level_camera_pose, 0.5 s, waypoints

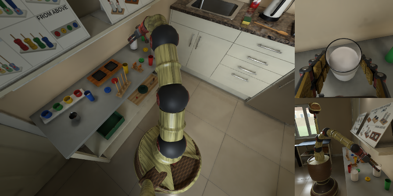R -119 593 960, -49 71 51, 72 -1 70, 66. Base. Camera 685, 0 85 52, 100 0 0
R470648490451571551572499570066 B500500500

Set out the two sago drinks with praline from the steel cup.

R463641480451570551572500569058
